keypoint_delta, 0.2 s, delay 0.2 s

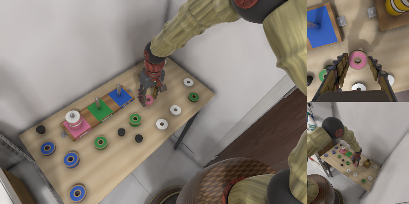R 65 743 523, 0 100 0, 85 0 53, 54. Base. Camera 793, 10 82 56, 99 -12 0

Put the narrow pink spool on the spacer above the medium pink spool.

R424455461508500504489501493 B500500500
